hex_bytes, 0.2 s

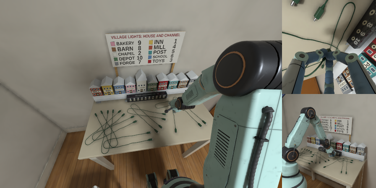R 257 610 462, 5 84 54, 2 -54 84, 1, tips 0 -12 145, 1 0 140, -11 7 146. Base. Camera 1503, 0 71 70, 100 0 0

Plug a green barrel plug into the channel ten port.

8528848AD6C888CA9FF78800800800800800800800800800800800800
